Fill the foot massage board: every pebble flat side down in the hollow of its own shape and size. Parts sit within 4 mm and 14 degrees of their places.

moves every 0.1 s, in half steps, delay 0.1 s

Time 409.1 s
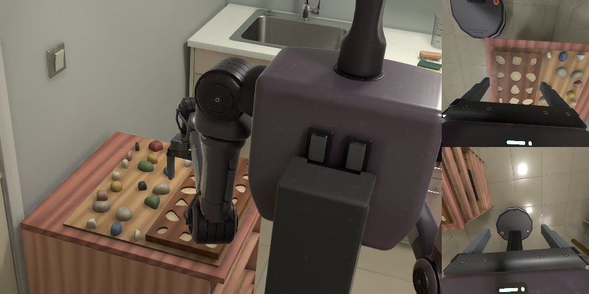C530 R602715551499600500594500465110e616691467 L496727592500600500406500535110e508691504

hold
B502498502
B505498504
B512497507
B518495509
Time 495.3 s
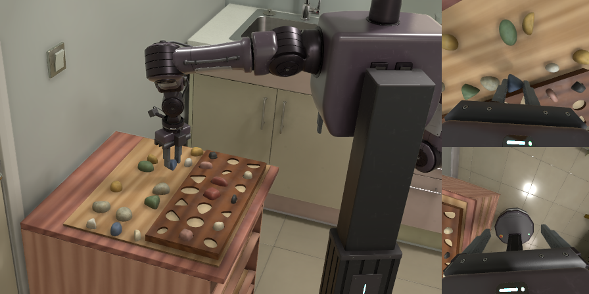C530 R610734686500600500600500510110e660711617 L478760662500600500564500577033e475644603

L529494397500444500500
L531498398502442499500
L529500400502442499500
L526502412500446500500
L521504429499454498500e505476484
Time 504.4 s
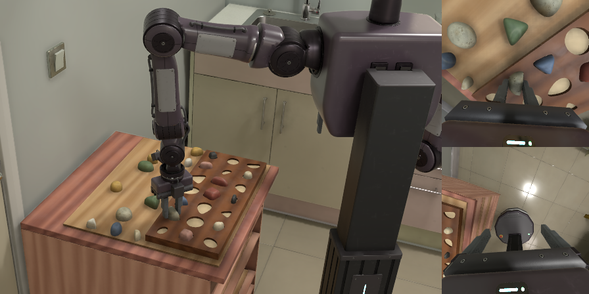C530 R609734686500600500600500510110e660711617 L481768610500600500586500550030e476625596

hold
hold
hold
hold
hold
L502484499
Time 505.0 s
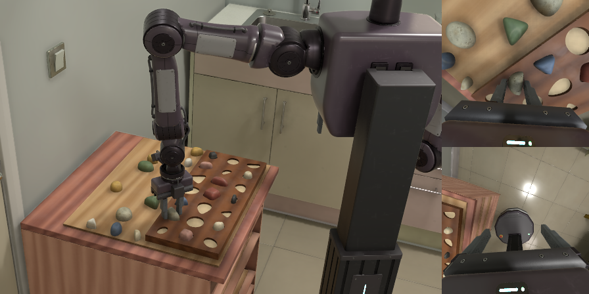C530 R610734686500600500600500510110e660711617 L481768610500600500586500550037e476625596

L497468500
L478464501500502500500
L451470502500504500524
L426482506500504500500
L412492510501506502500
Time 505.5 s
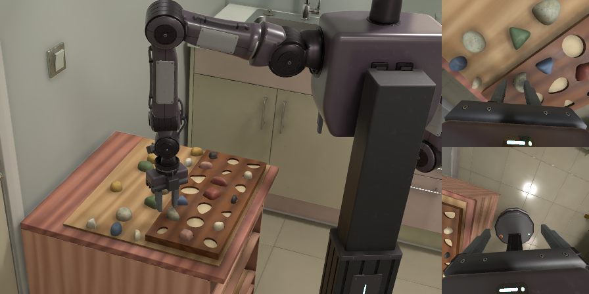C530 R610734686500600500600500510110e660711617 L473761611500600500587500549037e478618595

L406498509500508500500
L409500507500508500500
L422504507501506502500
L440510503500506500500
L464514502
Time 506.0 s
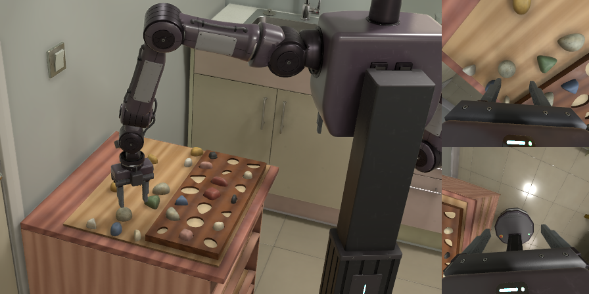C530 R609734686500600500600500510110e660711617 L451762614500600500590500544061e477622596

L484516499501502502500
L497510500501502502500
L502502499
L502498499
hold
L502500499
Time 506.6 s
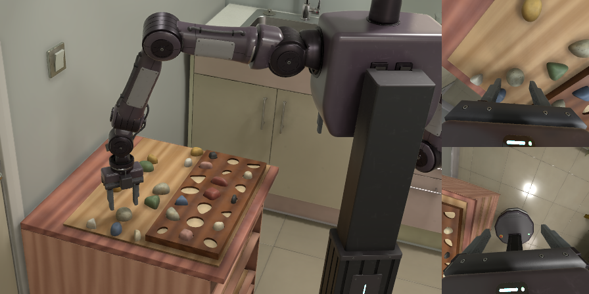C530 R610734686500600500600500510110e660711617 L445765614500600500591500541061e476627597

L502512499
L502524499
L503528498
L503524498
L502516499
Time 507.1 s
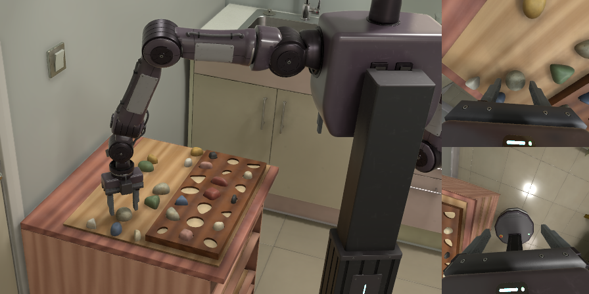C530 R609734686500600500600500510110e660711617 L445770614500600500591500541061e475631597

L502508499500500500480
L502504499
L502502499
hold
hold
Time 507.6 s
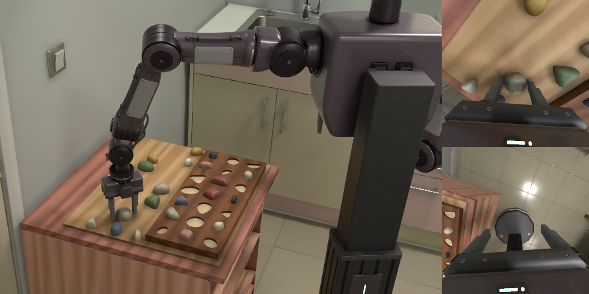C530 R610734686500600500600500510110e660711617 L445773614500600500591499541046e475635598

hold
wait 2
L503482498
L506466498
L515450496
L532440493
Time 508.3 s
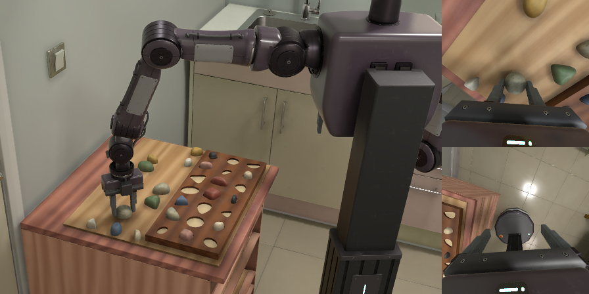C530 R609734686500600500600500510110e660711617 L446768614500600500591500541046e476628597

L557448489e510442487
L582466485
L593482484
L595492480500500500500
L597498481
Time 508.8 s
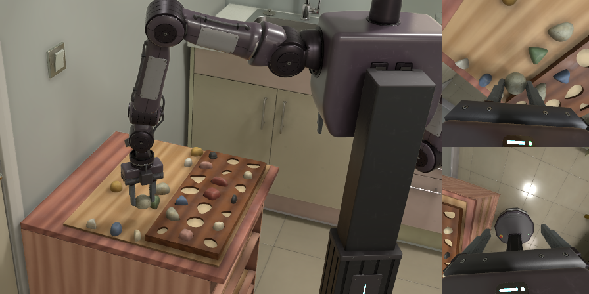C530 R610734686500600500600500510110e660711617 L462759611500600500591500541046e478617595

L595498483
L597498481
L593500484
L583502484
L567506486
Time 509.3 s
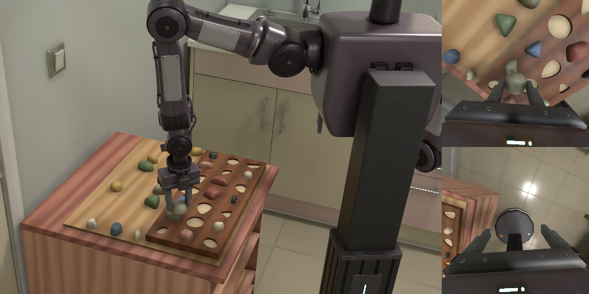C530 R610734686500600500600500510110e660711617 L490759606500600500591500541046e478616595

L544510492
L522514496
L509508498
hold
hold
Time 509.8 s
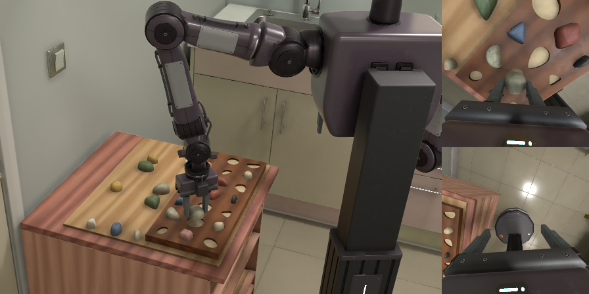C530 R609734686500600500600500510110e660711617 L498762604500600500591500541046e477620596

L503498498
L503500498
L502512499
L500522500
L502524499
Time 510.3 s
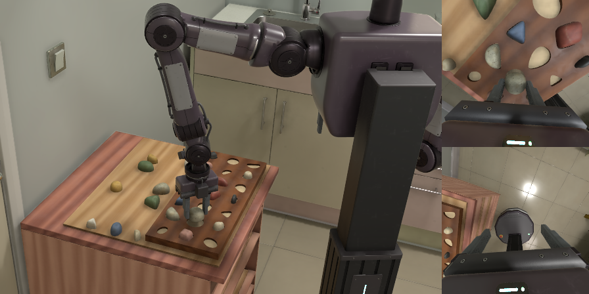C530 R610734686500600500600500510110e660711617 L498764604500600500591500541046e477621596

L502520499
L503514498
L502510499500500500510
L503504498500500500508
hold
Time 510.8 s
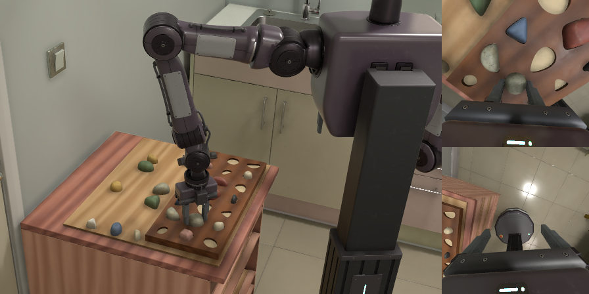C530 R609734686500600500600500510110e660711617 L498769605500600500591500541046e476627596

hold
hold
hold
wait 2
L502484499
L499468498
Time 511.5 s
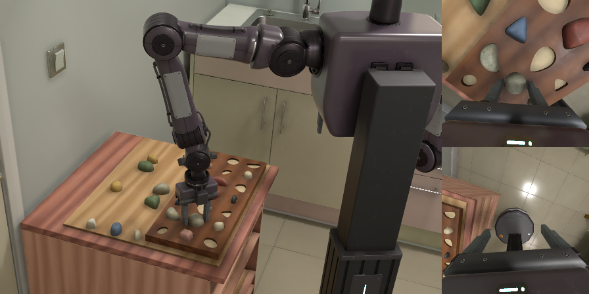C530 R610734686500600500600500510110e660711617 L498769604500600500591500541054e476627596

L488458494500502500500
L472460486500504500470
L445476477500508500500
L420492468500510500500
L409498467501512502500
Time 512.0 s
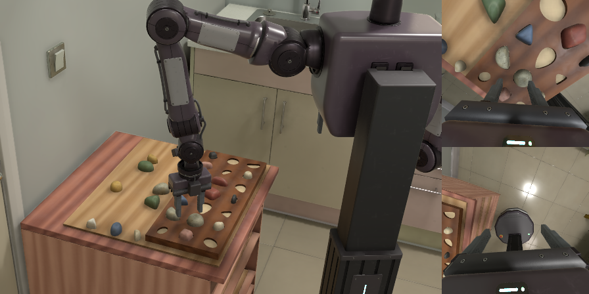C530 R610734686500600500600500510110e660711617 L491760602500600500592500538054e478616596

L408498465501512502500e502496493
L409498464500512500500
L415500464500512500500
L430508471498510501500
L447516480500510500500
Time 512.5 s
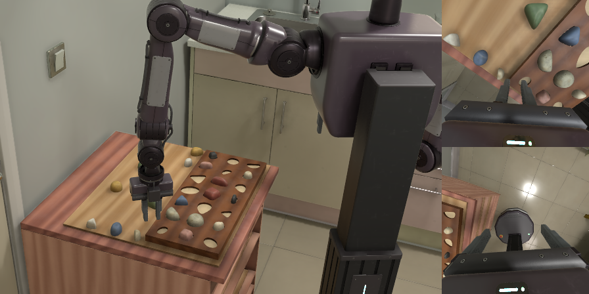C530 R609734686500600500600500510110e660711617 L466760593500600500596500527024e478616595

L471522489501508502500
L494522495
L503512498
hold
L504498499500502500500
